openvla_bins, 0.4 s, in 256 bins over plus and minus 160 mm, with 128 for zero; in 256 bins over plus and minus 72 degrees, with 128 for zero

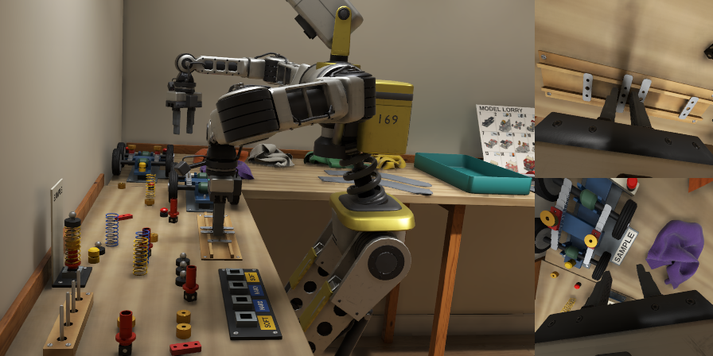R -267 -152 1765, -7 98 20, 63 -11 77, 44. L -107 108 1203, -7 98 21, -15 -21 97, 21. Base. Camera 384, 7 -98 -21

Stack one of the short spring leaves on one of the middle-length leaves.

128 128 128 128 128 128 102 128 128 128 128 128 128 1 128 128 128
